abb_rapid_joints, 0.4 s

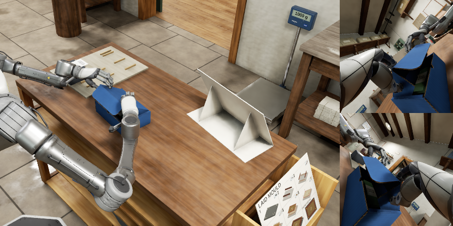R joints 27 49 -49 102 -36 6 78, 623 -88 140, 51 52 -69, 31 63 71, 45, tips 13 19 134, 24 80 135, 7 81 135, -11 80 131. L joints 29 53 -54 106 -1 4 46, 627 103 139, 48 -54 -69, -29 64 -71, 46, tips 13 -19 133, 24 -81 135, 6 -80 135, -11 -79 131. Torso joints 797. Base. Camera -164 -1187 1189, 54 56 -63, 75 -67 5
T_ROB_R: MoveAbsJ [26.8,49.2,-49.0,102.2,-35.7,5.5,78.2], vmax, fine, tool0;
T_ROB_R: g_MoveTo 45.3;
T_ROB_R: Set_thumb [13.4,18.9,133.6];
T_ROB_R: Set_index [24.3,79.9,135.1];
T_ROB_R: Set_middle [6.5,80.9,134.7];
T_ROB_R: Set_ring [-11.0,79.7,131.5];
T_ROB_L: MoveAbsJ [29.0,53.2,-53.8,106.3,-1.0,4.3,46.1], vmax, fine, tool0;
T_ROB_L: g_MoveTo 45.6;
T_ROB_L: Set_thumb [13.4,-18.8,133.2];
T_ROB_L: Set_index [24.0,-80.8,134.9];
T_ROB_L: Set_middle [6.4,-80.3,134.6];
T_ROB_L: Set_ring [-11.2,-79.3,131.5];
Set_torso [797.1];
Set_base [0.0,0.0,0.0];

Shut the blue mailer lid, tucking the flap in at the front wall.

T_ROB_R: MoveAbsJ [26.4,51.7,-47.2,102.4,-34.1,7.2,78.5], vmax, fine, tool0;
T_ROB_R: g_MoveTo 60.3;
T_ROB_R: Set_thumb [12.4,10.8,133.6];
T_ROB_R: Set_index [24.3,90.2,135.2];
T_ROB_R: Set_middle [6.5,90.2,134.7];
T_ROB_R: Set_ring [-11.0,90.9,131.5];
T_ROB_L: MoveAbsJ [29.0,53.0,-53.8,106.2,-0.9,4.2,46.0], vmax, fine, tool0;
T_ROB_L: g_MoveTo 44.1;
T_ROB_L: Set_thumb [13.4,-20.8,134.2];
T_ROB_L: Set_index [24.0,-80.9,134.9];
T_ROB_L: Set_middle [6.3,-79.7,134.5];
T_ROB_L: Set_ring [-11.2,-79.0,131.4];
